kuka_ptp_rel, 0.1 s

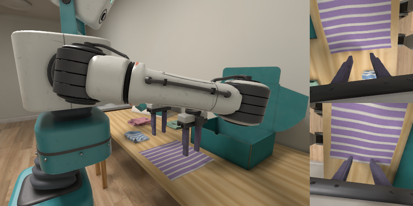R joints 78 31 -87 97 -100 88 -26, 461 -118 73, 0 1 -100, 100 3 0, 56. L joints 66 29 -69 99 -110 101 -21, 451 115 82, -1 0 -100, -100 -7 1, 56. Torso joints 374. Base. Camera 3 -558 405, 52 83 -20, 85 -53 0

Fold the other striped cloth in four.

R: PTP_REL {A1 -0.13, A2 0.33, A3 -0.06, A4 0.10, A5 -0.11, A6 -0.14, A7 -0.20}
L: PTP_REL {A1 -0.15, A2 -0.86, A3 -0.40, A4 -0.62, A5 -0.35, A6 -0.46, A7 -0.27}
